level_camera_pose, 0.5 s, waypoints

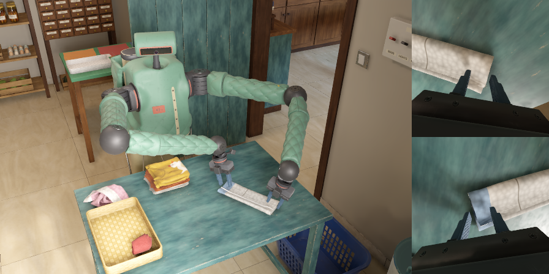R 84 1250 1545, 20 97 -14, 80 -24 -55, 43. L 297 1249 1403, -20 97 13, 80 24 -55, 43. Base. Camera 1282, 0 54 84, 100 1 0
R521812636520597486580476445043 L574812601480597513580524445043 B500500500

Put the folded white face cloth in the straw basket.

R521816636 L574816601
